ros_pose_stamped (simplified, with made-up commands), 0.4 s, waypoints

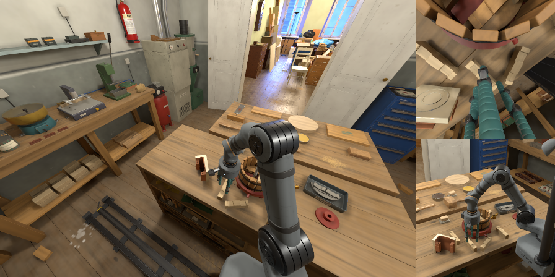R 413 318 72, 0 1 -100, 1 -100 -1, 56. Base. Camera 14 209 762, 66 36 -66, 48 -88 0
pose: {position: {x: 0.4129, y: 0.3180, z: 0.0718}, orientation: {x: -1.000, y: -0.003, z: 0.000, w: 0.003}}
gripper: {position: 0.0560}
base: {forward: 0.0000, left: 0.0000, turn_left: 0.000}

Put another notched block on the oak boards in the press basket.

pose: {position: {x: 0.4144, y: 0.3192, z: 0.0292}, orientation: {x: -1.000, y: -0.003, z: -0.003, w: 0.000}}
